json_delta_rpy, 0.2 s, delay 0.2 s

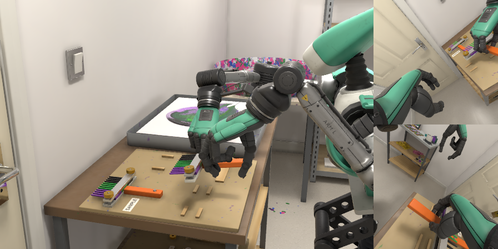R 452 257 127, -8 0 -100, 0 100 0, 18, tips 15 31 124, 23 64 125, 6 64 125, -10 43 56, -22 42 51. L 368 500 219, 0 0 -100, -100 0 0, 36, tips 15 -21 124, 24 -73 125, 6 -73 125, -10 -40 66, -22 -39 59. Base. Camera 243 1273 577, 25 -91 -32, -96 -26 0

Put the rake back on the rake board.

{"right": {"position": {"x": -0.9, "y": 1.5, "z": -24.6}, "grip": 0.03}}
